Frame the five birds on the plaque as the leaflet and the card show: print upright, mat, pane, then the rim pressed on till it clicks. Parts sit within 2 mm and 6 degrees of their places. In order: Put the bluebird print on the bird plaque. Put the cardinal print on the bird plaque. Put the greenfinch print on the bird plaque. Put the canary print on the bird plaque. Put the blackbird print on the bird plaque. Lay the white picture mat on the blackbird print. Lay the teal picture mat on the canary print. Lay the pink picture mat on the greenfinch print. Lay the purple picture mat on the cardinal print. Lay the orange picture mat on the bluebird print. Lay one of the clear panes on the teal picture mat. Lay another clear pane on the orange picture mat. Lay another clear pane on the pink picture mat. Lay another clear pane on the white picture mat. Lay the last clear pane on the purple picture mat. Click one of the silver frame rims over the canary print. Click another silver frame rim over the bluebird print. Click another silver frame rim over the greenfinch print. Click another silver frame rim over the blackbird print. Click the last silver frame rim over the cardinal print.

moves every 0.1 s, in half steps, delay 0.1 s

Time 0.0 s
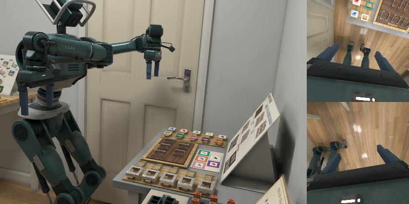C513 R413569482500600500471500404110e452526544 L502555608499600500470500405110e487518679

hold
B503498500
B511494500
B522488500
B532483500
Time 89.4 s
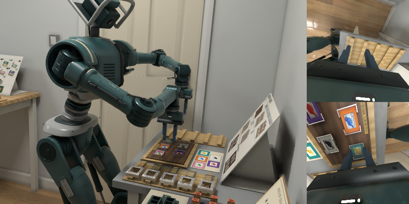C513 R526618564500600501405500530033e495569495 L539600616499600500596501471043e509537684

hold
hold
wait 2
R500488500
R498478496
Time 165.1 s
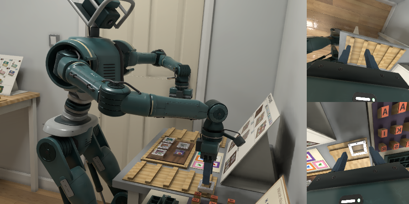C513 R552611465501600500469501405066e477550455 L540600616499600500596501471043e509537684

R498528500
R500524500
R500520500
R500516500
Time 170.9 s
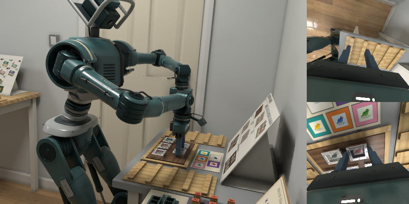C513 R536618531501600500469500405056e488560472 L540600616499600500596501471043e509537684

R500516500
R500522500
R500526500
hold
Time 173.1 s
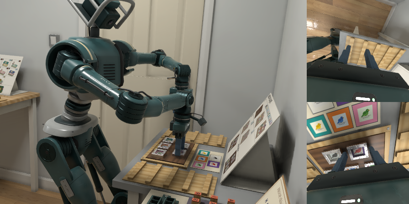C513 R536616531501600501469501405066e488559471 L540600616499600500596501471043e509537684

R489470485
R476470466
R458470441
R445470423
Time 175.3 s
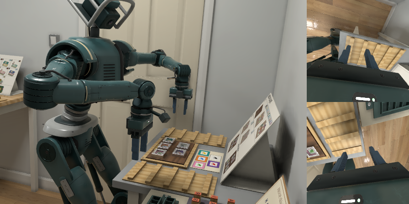C513 R497600476501600500469500405066e432543437 L540600616499600500596501471043e509537684

hold
hold
hold
hold
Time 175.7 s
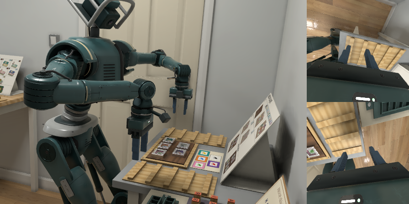C513 R497600476501600500469500405066e432543437 L540600616499600500596501471043e509537684

hold
hold
hold
hold
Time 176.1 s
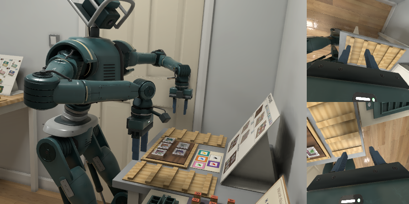C513 R497600476501600500469500405066e432543437 L540600616499600500596501471043e509537684

done
